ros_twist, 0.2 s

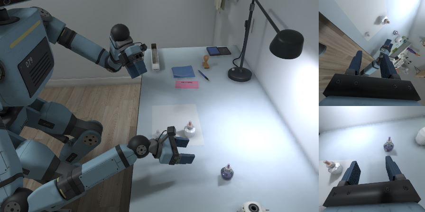R 739 -362 87, 94 14 -32, 15 -99 0, 66. L 564 -67 240, 38 -47 -80, 62 -51 60, 48. Camera 664 -948 739, -2 79 -61, 100 -1 -4

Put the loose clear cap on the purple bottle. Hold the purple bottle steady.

right_twist: {linear: {x: 0.133, y: -0.148, z: -0.008}, angular: {x: 0.08, y: -0.42, z: -0.04}}
right_gripper: {position: 0.072}
left_twist: {linear: {x: 0.080, y: -0.147, z: -0.079}, angular: {x: 0.12, y: 0.89, z: 0.99}}
left_gripper: {position: 0.041}
